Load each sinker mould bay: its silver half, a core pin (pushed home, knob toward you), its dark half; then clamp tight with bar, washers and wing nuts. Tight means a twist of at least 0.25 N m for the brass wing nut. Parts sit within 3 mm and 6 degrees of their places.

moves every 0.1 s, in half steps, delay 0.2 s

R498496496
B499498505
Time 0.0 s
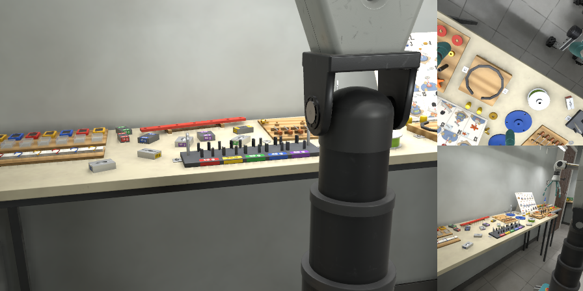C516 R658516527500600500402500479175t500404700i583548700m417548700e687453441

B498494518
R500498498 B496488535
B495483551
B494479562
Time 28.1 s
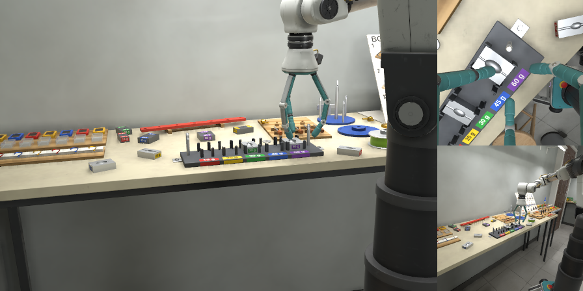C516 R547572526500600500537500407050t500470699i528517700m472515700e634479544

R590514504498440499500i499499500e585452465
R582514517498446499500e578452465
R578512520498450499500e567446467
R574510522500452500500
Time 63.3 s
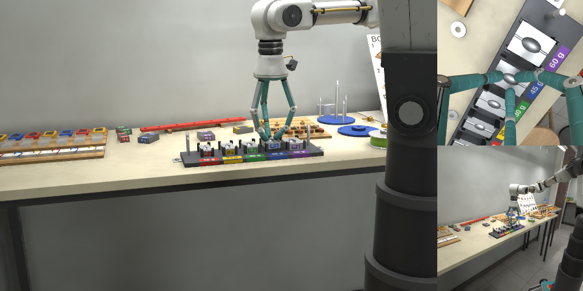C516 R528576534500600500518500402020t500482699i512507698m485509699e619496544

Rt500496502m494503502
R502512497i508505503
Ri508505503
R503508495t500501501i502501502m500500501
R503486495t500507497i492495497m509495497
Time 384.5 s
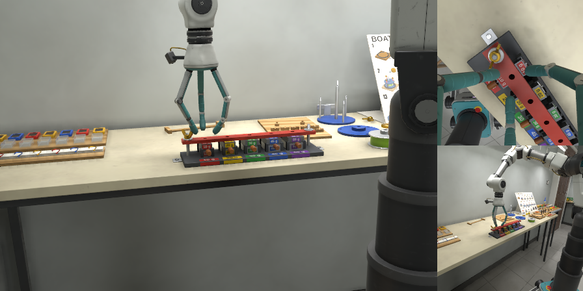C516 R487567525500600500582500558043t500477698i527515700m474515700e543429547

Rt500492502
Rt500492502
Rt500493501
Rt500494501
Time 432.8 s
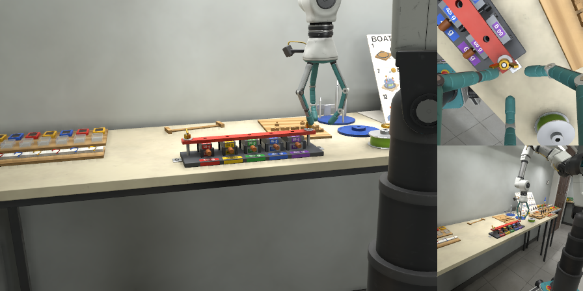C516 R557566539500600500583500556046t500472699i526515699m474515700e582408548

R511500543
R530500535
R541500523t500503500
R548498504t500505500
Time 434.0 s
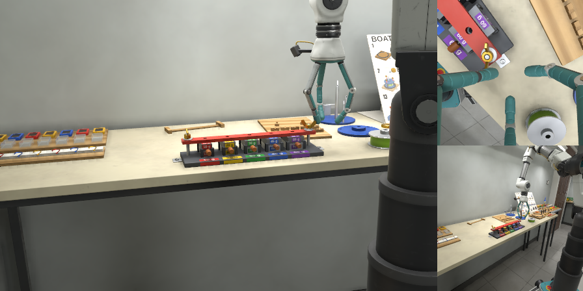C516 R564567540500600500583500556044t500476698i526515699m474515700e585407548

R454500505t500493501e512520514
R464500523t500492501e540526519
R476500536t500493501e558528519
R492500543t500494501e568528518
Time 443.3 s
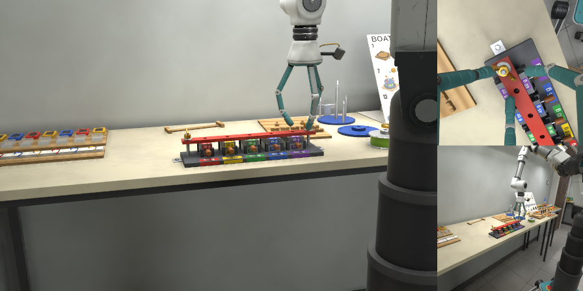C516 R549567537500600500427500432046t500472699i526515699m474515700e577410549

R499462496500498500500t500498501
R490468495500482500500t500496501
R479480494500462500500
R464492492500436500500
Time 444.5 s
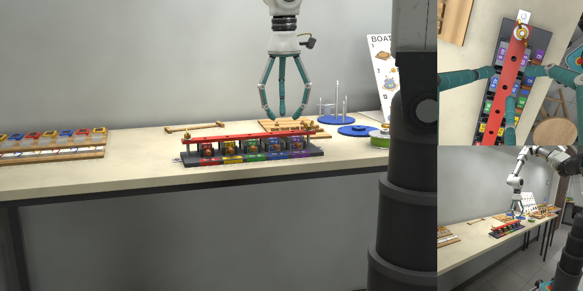C516 R534562535500600500509500400048t500469699i526515699m474515700e581416553

R440498488501390502500
R440498488500390503500
R440498488500388503500
R439498487500388500500
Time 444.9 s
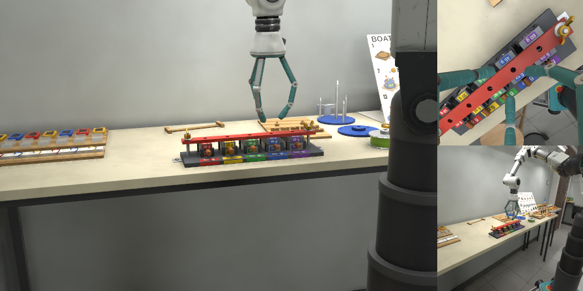C516 R525562533501600500562500422048t500469699i526515699m474515700e576420554

R439498487500388500500
R439498487500390500500
R439498487498390501500
R440498488498390501500
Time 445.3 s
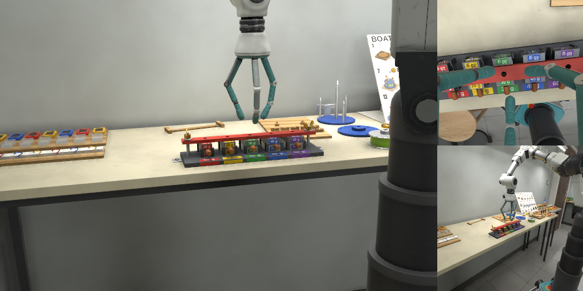C516 R515562532501600500595499470048t500469699i526515699m474515700e569424555

R440498488500388503500
R437498488500388503500
R439498487501388502500
R440498488501390502500
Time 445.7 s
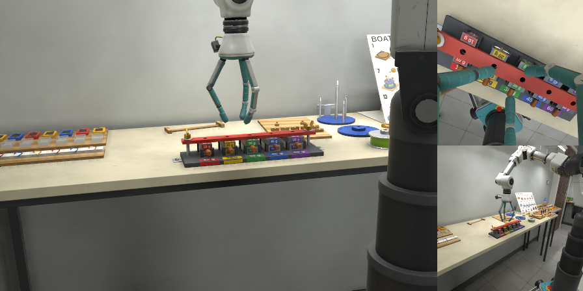C516 R506562531501600500596500527048t500469699i526515699m474515700e563427554

R440498488500390500500
R440498488500390500500
R440498488500390500500
R439498487498388501500
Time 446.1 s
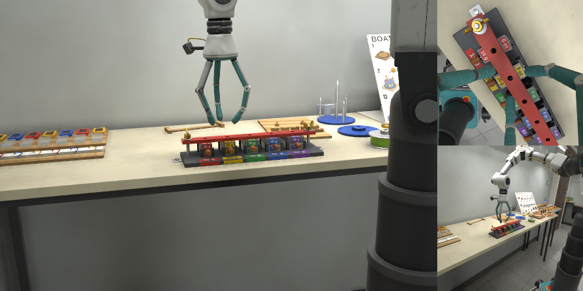C516 R496562529501600500565500576048t500469699i526515699m474515700e557430553

R439498487498388501500
R439498487498390501500
R443498489501396502500
R451498489501410502500
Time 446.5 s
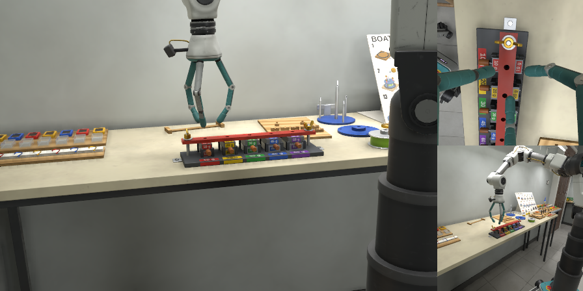C516 R486562528501600500512500599048t500469699i526515699m474515700e550434552

R461498491501426502500
R475498492500452500500
hold
hold
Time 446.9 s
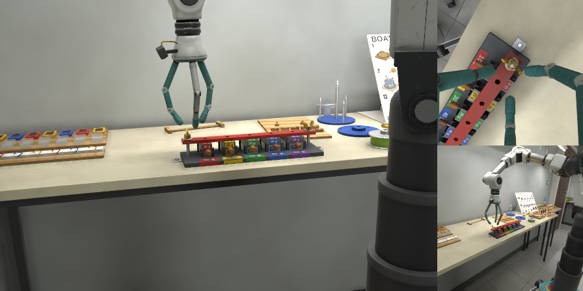C516 R479562527500600500465500594048t500469699i526515699m474515700e546436550

hold
hold
hold
hold
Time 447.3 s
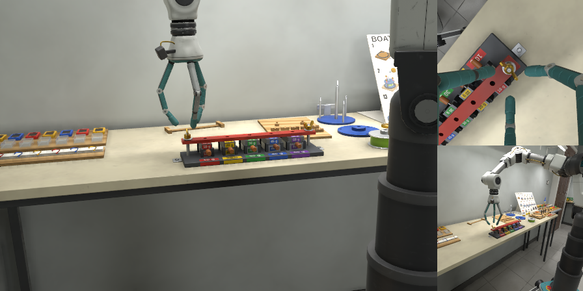C516 R478562526500600500459500591048t500469699i526515699m474515700e545436550

hold
R502496499
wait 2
R505504503500522500500
R509512508500542500500
R511524509500552500500e496502498
R509532508501554502500e486500493
R506526500501576502500e482492489
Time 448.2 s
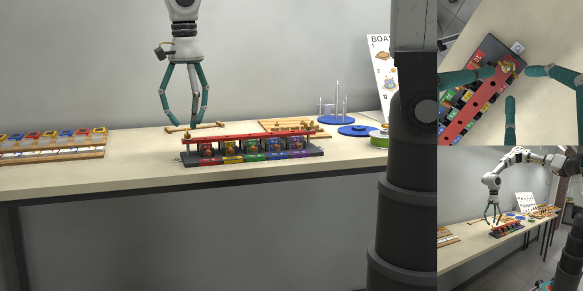C516 R479565528501600500477500597048t500469699i526515699m474515700e545436550

R503514495501606502500e479484484
R507504489500632500500e479478481
R508498485500646500500
R505498485501652502500e487478485
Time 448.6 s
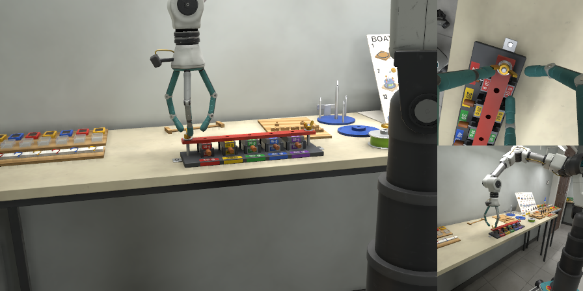C516 R480567528501600500521500598048t500470699i526515699m474515700e542434548

R503498485501646502500e491486489
R501498492501610502500t500500501
R499498496500566500500
hold
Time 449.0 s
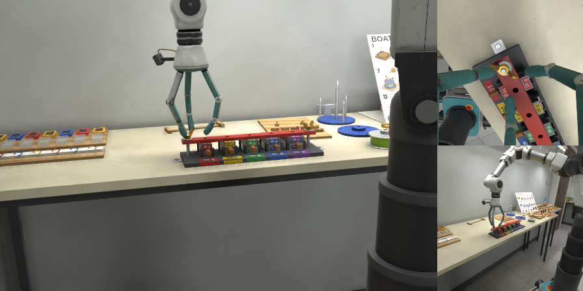C516 R481567525500600500584500554048t500470700i526515699m474515700e539430545

R498498504500512500500
R498498504
hold
hold
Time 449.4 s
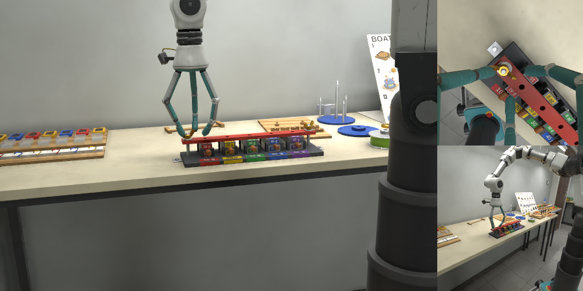C516 R481567525500600499588500547048t500470700i526515699m474515700e539430545

R498498501503524500500e503502503
R500498500502548499500e505506506
R500498497502574499500t500500499
R500500497500588500500e500508503
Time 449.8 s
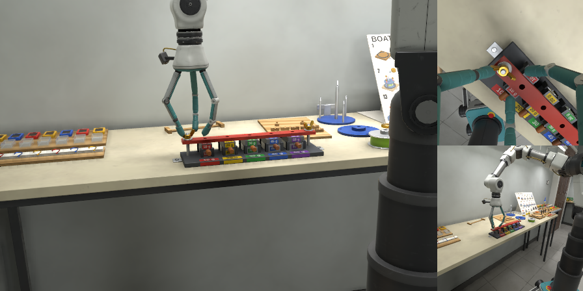C516 R481567524500600500592500539048t500469700i526515699m474515700e539430545

R499500496501598502500e504506505
R499498496501602502500t500501500
R500498497502602499500e497504500
R502498499502604499500e498504501
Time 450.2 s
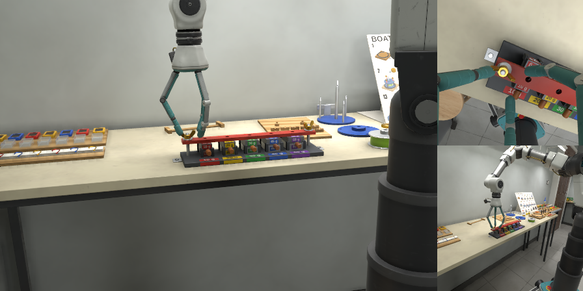C516 R480567523500600499600500493048t500469699i526515699m474515700e539430545

R502498499502604499500
R503498500502600499500e501510504
R505498503502574499500
hold
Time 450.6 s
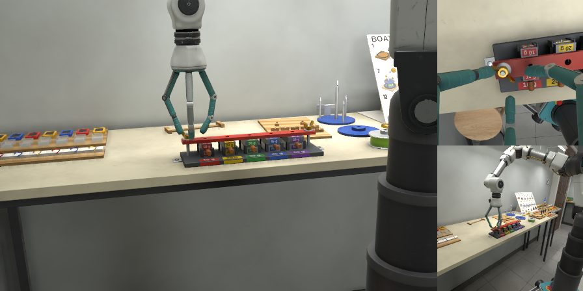C516 R479567521500600500582500443048t500469699i526515699m474515700e538430544

Rt500501500
R511500507502510499500
R512500505
hold
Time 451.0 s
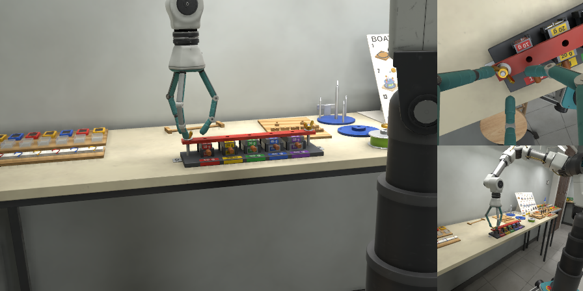C516 R479567521500600500571500429048t500470700i526515699m474515700e538431545

hold
R510498502502532499500
R506498500502560499500e496504498
R504498499500578497500e500508503
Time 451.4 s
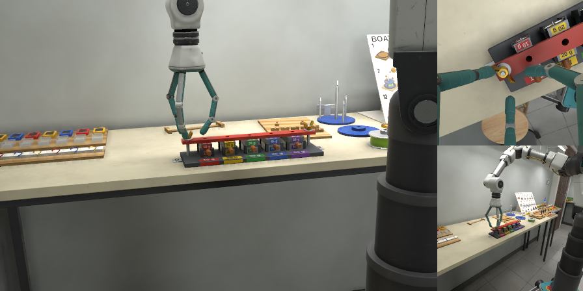C516 R478567521499600500569500427048t500470700i526515699m474515700e538430545

R507500499500578497500
R511500501500558497500
hold
hold
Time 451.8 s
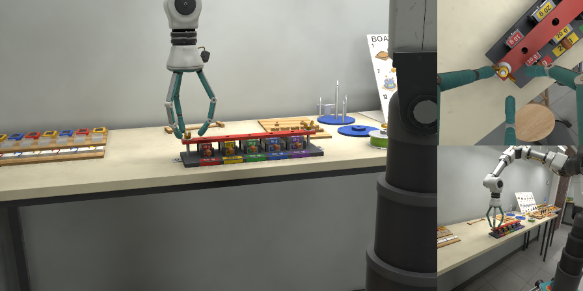C516 R477567521499600499537500407048t500470700i526515699m474515700e537431544

hold
hold
hold
R513500500t500498499i502501500m498501500
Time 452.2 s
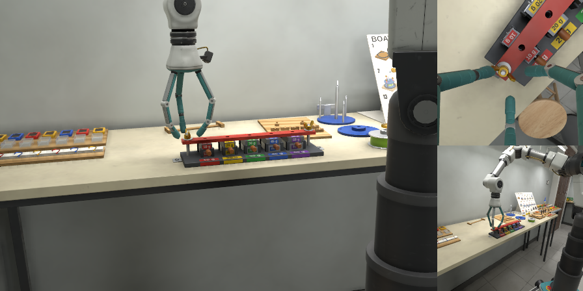C516 R477567520499600499532500405048t500470700i526515699m474515700e537430544

R507500499t500491499i507504500m493504500
R502500499t500486500i509506500m490505500
R497496497t500486500
R497488500t500487500i504502500m496502500
R495478497t500498500
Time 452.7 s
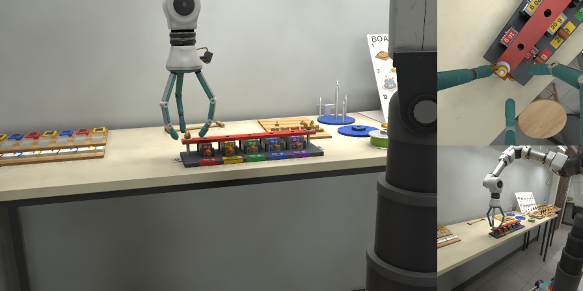C516 R477567520500600499531500405065t500461699i533520699m466519700e536431543

R496466495t500504501
R498456494
R502442496t500503500e528474508
R507428496e538468510
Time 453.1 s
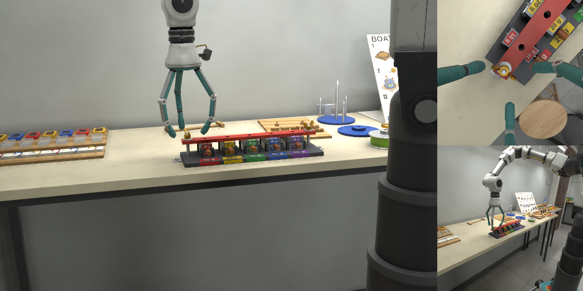C516 R476565521500600500531500405071t500457700i536520699m464520700e537428543

R523406502e557456514
R539394503e575446517
R546396505e580448516
R544412505e571460515
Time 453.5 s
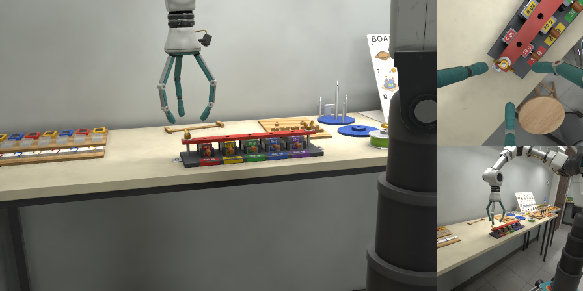C516 R478554521500600500531500405070t500458699i536520699m464520700e544422544

R530442501
R516468500
hold
hold
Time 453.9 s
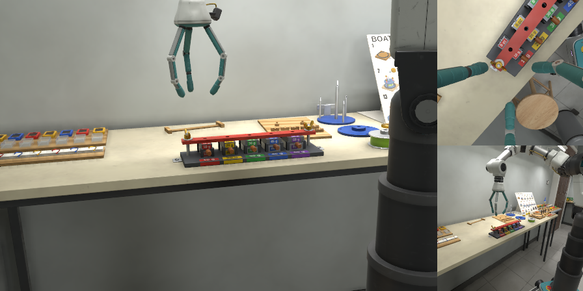C516 R484541522500600500531500405070t500458699i536520699m464520700e553416546

hold
hold
hold
hold
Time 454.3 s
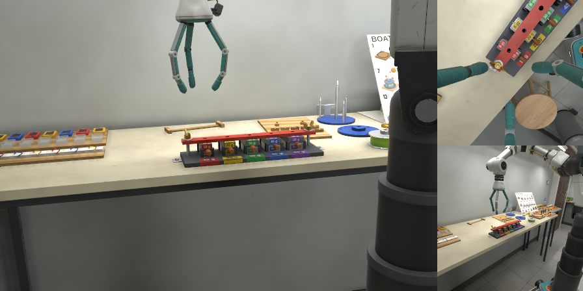C516 R484540522500600500531500405070t500458699i536520699m464520700e553416546

hold
hold
hold
hold
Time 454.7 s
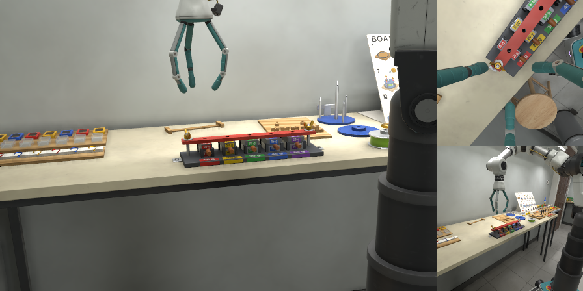C516 R484540522500600500531500405070t500458699i536520699m464520700e553416546

hold
hold
hold
hold
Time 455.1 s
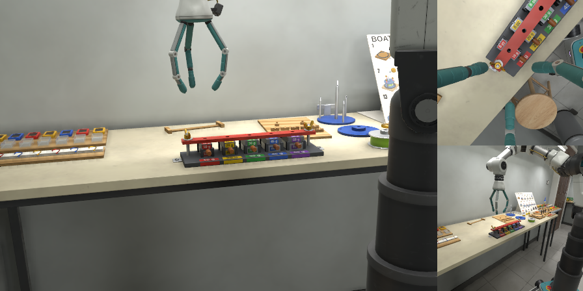C516 R484540522500600500531500405070t500458699i536520699m464520700e553416546

done
